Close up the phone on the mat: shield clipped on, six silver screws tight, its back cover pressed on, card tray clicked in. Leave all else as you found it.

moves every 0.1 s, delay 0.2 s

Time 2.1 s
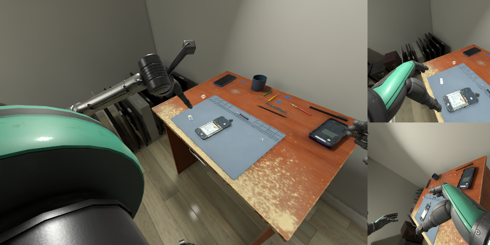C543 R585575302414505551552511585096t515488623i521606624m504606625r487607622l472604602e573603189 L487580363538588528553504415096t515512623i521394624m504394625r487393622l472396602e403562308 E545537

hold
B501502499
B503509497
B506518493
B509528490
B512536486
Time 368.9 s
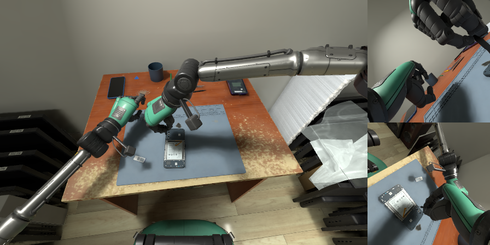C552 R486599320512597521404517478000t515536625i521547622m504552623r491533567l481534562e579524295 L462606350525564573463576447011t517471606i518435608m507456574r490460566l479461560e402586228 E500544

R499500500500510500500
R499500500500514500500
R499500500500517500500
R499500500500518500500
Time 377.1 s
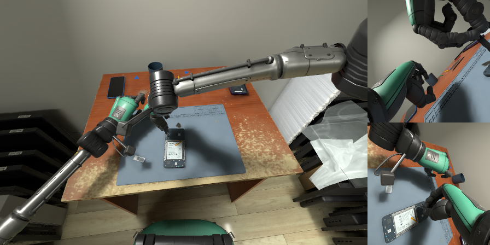C552 R486598320526597504422518560000t515536625i521547622m504552623r491533567l481534562e575522296 L462605350525564573463576447011t517471606i518435608m507456574r490460566l479461560e402586228 E500544

R503499500499451500500
R503499500499451500500
R502500499499450500500
R504501500500446501500
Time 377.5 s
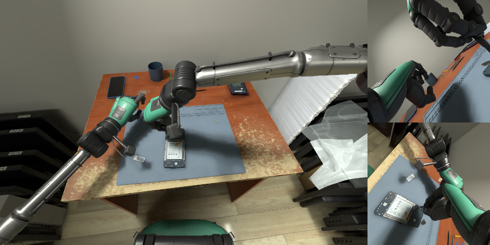C552 R486598320515597521403518486000t515536625i521547622m504552623r491533567l481534562e580525295 L462605350525564573463576447011t517471606i518435608m507456574r490460566l479461560e402586228 E500544

R504500500500443501500
R504500501500441500500
R503500502500443500500
R502500502500451500500e469504506
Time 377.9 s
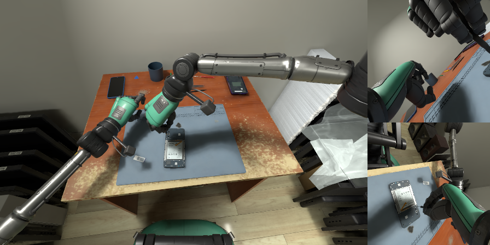C552 R487598320498597525432517429000t515536625i521547622m504552623r491533567l481534562e575534296 L462605350525564573463576447011t517471606i518435608m507456574r490460566l479461560e402586228 E500544

R501500502500464500500
hold
R500501500500497499500
R501501500501506499500
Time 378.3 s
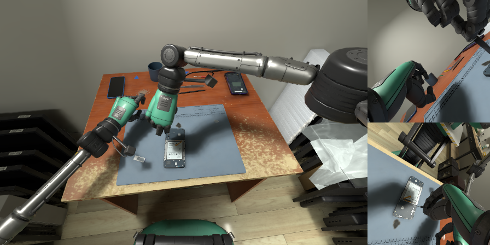C552 R487598321484597519484517403000t515536625i521547622m504552623r491533567l481534562e566536297 L462605350525564573463576447011t517471606i518435608m507456574r490460566l479461560e402586228 E500544

R500501500501508499500
R500501500500507500500
R500500499500506500500
R500500499
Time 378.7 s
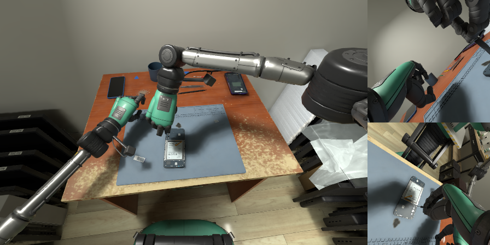C552 R487599321486597521477517404000t515536625i521547622m504552623r491533567l481534562e567536297 L462605350525564573463576447011t517471606i518435608m507456574r490460566l479461560e402586228 E500544

hold
hold
R500500500500501500500
R500499500500503500500
R500499500
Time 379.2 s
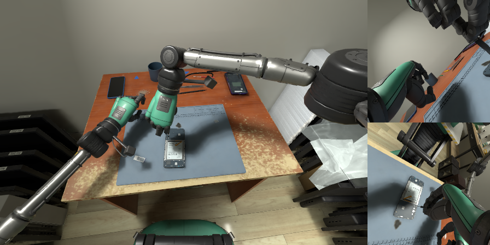C552 R487599321487597522474518405000t515536625i521547622m504552623r491533567l481534562e568536297 L462605350525564573463576447011t517471606i518435608m507456574r490460566l479461560e402586228 E500544

R500500500500502500500
hold
R500501500
hold
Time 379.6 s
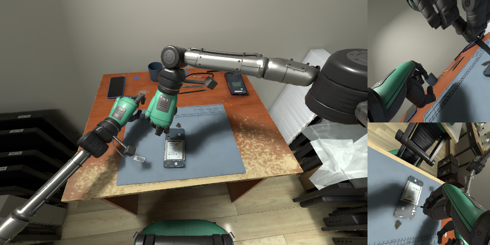C552 R487599321488597522471518406000t515536625i521547622m504552623r491533567l481534562e569536297 L462605350525564573463576447011t517471606i518435608m507456574r490460566l479461560e402586228 E500544

hold
hold
hold
hold
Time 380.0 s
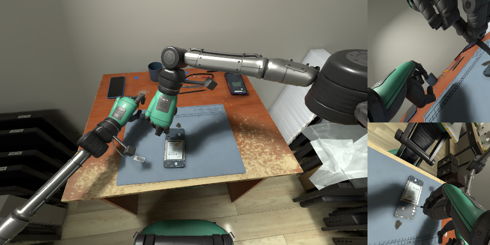C552 R487599321488597522471518406000t515536625i521547622m504552623r491533567l481534562e569536297 L462605350525564573463576447011t517471606i518435608m507456574r490460566l479461560e402586228 E500544

R500499499
hold
R500498500500501500500
R500499500500503500500
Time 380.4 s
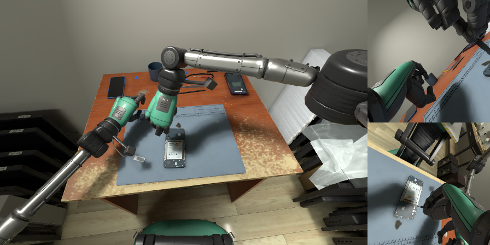C552 R487599321488597522471518406000t515536625i521547622m504552623r491533567l481534562e569536297 L462605350525564573463576447011t517471606i518435608m507456574r490460566l479461560e402586228 E500544

hold
R500501499500502500500
hold
hold
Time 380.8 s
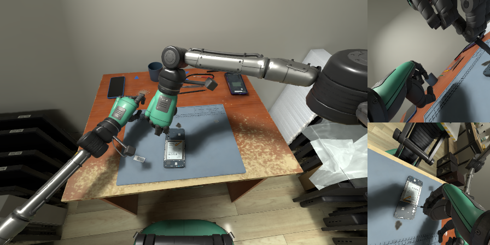C552 R487599321488597522468518407000t515536625i521547622m504552623r491533567l481534562e569536297 L462605350525564573463576447011t517471606i518435608m507456574r490460566l479461560e402586228 E500544

hold
R501501500
hold
hold
R500501500500501500500
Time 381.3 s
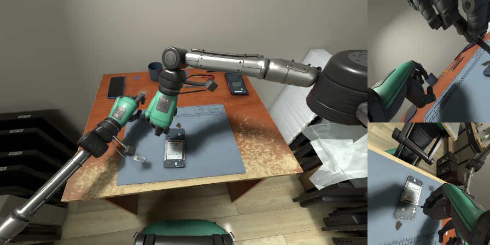C552 R487599321489597522468518407000t515536625i521547622m504552623r491533567l481534562e569536297 L462605350525564573463576447011t517471606i518435608m507456574r490460566l479461560e402586228 E500544

R500501500500504500500
R500500500500507500500e504497500
R500500499500511500500
R499500499500514500500
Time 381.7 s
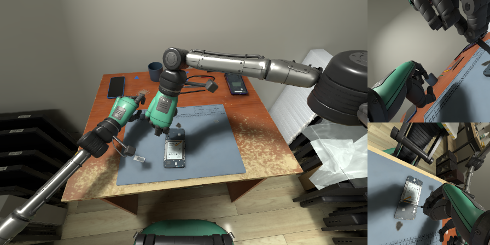C552 R487599321490597523463518409000t515536625i521547622m504551623r491533567l481534562e570536297 L462605350525564573463576447011t517471606i518435608m507456574r490460566l479461560e402586228 E500544

R499500499500515501500
R499500499500515501500
R499500499500515500500
R499500500500515500500e507495499
